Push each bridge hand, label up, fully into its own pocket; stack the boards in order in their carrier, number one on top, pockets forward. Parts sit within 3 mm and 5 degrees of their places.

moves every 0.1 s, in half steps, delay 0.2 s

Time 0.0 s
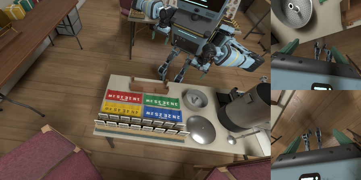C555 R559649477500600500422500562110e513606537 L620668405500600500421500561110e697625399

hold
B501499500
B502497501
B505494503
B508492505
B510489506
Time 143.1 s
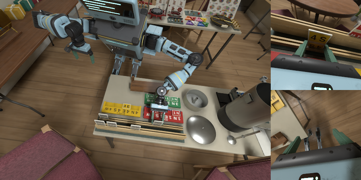C555 R424649410500600500405500531110e360606450 L549695318490551414401500511056e611637410

L495468544523500498500
Re499500502 L480482556537500495500e501476503
L462496559549500494500e482466476
L442504560557500494500e459460449
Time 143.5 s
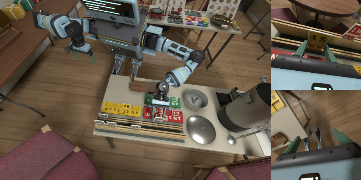C555 R424649410500600500405500531110e360606451 L549687325491561421401500511056e613634413

L422510561559500493500e441450433
L406510561558500492500
L396510557555500493500
L387512553551500495500
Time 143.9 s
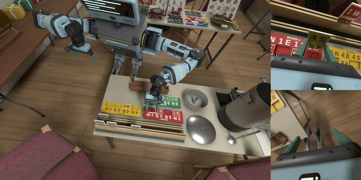C555 R424650410500600500405500531110e360606450 L535688338495588452401501511056e601624400

L382516550545500496500e388474430
L380516546541500496500
L381516544538500496500
L390520541535500497500
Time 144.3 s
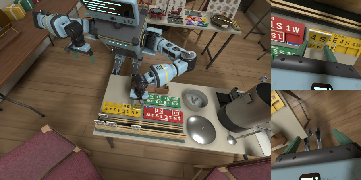C555 R424649410500600500405500531110e360606451 L510690349500599487401501511056e576619384

L402520537533500497500e396520469
L428520530527500499500e424516482
L457520522520500499500
L480514513512500500500
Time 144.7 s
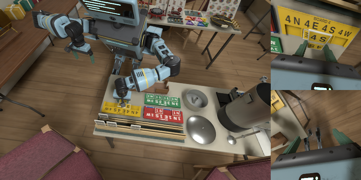C555 R424649410500600500405500531110e360606451 L487695358503599514401501512056e554623377

hold
hold
hold
hold
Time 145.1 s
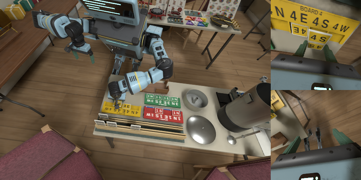C555 R424649410500600500405500531110e360606451 L483697361503598521401500512056e551625376

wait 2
L504508534518500498500
L508516569537500495500
L509522570547500494500
L507524552547498494500
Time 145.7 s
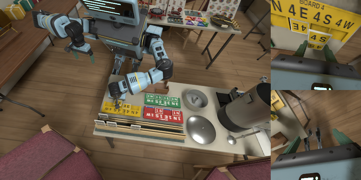C555 R424649410500600500405500531110e360606451 L483699368504594534401501512056e551628376

L501520517541498496500
L498512484531500496500
L495506463518500498500e453516498
L493504455e453508498
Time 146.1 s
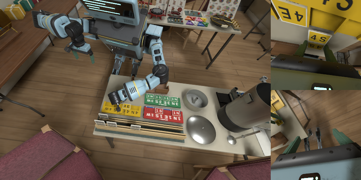C555 R424649410500600500405500531110e360606451 L484703373507579561401501511056e546638375

L495502456500502500500
L495502463500502500500
L496502476
L500502488
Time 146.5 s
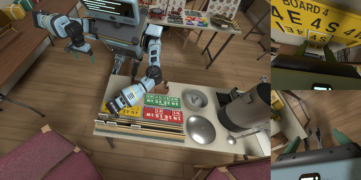C555 R424649410500600500405500531110e360606451 L483703363508577564401500511056e537640375

L500500496
L500500500500500500510
L500500500500500500506
hold
hold
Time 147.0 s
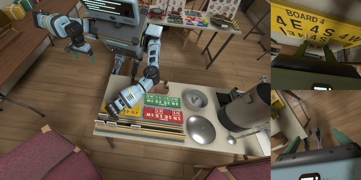C555 R424649410500600500405500531110e360606451 L483703362508577563401501512056e536640375

hold
hold
L501500503497500501500
L502498516484500502500
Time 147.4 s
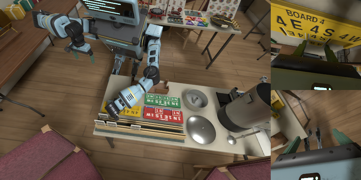C555 R424649410500600500405500531110e360606451 L483703362508577563401501512062e536640375

L503494528472500503500
L504494538465500503472
L504502548461500505500e563450505
L506508554461500505500
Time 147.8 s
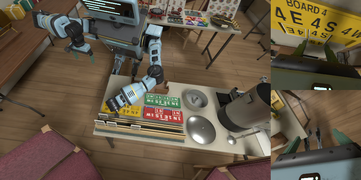C555 R424649410500600500405500531110e360606451 L483703366507586551401501512062e546634375

L505514539462500504500
L502516516463500505500
L498512484471500505500
L495506461479500503500
